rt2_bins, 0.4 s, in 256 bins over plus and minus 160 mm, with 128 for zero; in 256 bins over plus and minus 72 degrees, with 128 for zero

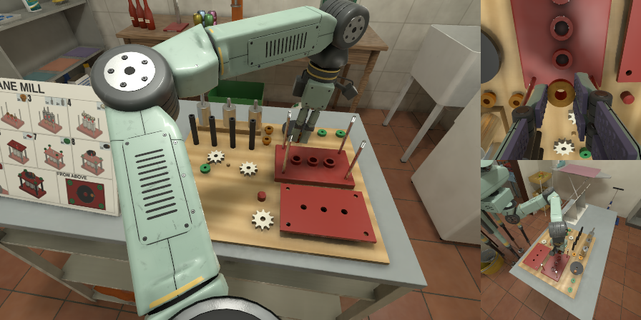R 668 -241 137, 3 10 -99, -95 32 0, 27. Base. Head -10 45. Camera 236 -14 493, 70 -12 -70, -17 -99 0

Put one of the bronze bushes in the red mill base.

0 124 121 90 130 128 130 218 128 128 128 128 128
